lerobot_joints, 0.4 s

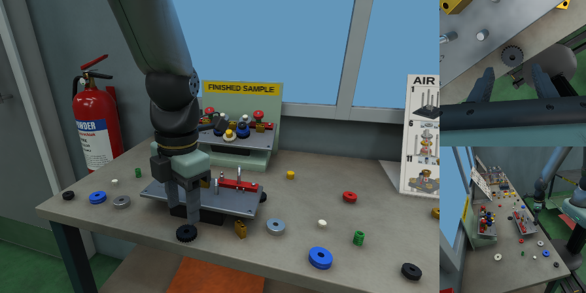R joints -16 23 -11 130 10 28 27, 420 42 67, 0 1 -100, -50 -87 -1, 54. Torso joints 505. Base. Camera 92 -137 345, 87 29 -39, 31 -95 -1
{"j1.pos": -15.6, "j2.pos": 22.9, "j3.pos": -10.7, "j4.pos": 129.9, "j5.pos": 9.7, "j6.pos": 27.6, "j7.pos": 27.0, "grip.pos": 49, "t1.pos": 505.3, "forward.pos": 0.0, "left.pos": 0.0, "turn_left.pos": 0.0}

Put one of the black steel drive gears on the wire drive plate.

{"j1.pos": -13.6, "j2.pos": 26.3, "j3.pos": -8.3, "j4.pos": 129.6, "j5.pos": 8.6, "j6.pos": 24.8, "j7.pos": 21.4, "grip.pos": 49, "t1.pos": 505.2, "forward.pos": 0.0, "left.pos": -0.1, "turn_left.pos": 0.0}
